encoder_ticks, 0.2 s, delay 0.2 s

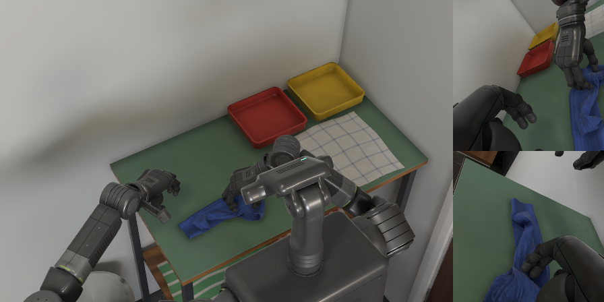R joints 32 30 -26 115 56 -87 -18, 432 -121 19, 0 -1 -100, 48 88 -1, 40, tips 15 19 124, 24 74 125, 6 74 125, -10 40 64, -22 39 58. L joints 77 51 -73 113 83 -45 -2, 479 80 132, 13 -23 -97, -47 84 -26, 34, tips 15 -22 125, 24 -71 125, 7 -72 125, -10 -40 66, -22 -39 59. Torso joints 242. Base. Camera -537 502 1588, 56 -33 -76, -51 -86 -1
2412,2387,1756,3354,2689,1057,1842,40,15,19,124,24,74,125,6,74,125,-10,40,64,-22,39,58,2929,2631,1221,3330,2990,1534,2020,34,15,-22,125,24,-71,125,7,-72,125,-10,-40,66,-22,-39,59,242,0,0,2048

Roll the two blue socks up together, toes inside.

2409,2386,1755,3355,2687,1061,1842,0,19,64,108,21,49,119,5,50,117,-10,40,59,-21,40,55,2929,2631,1221,3330,2990,1533,2020,34,15,-22,125,24,-71,126,7,-72,125,-10,-40,66,-21,-40,58,242,0,0,2048
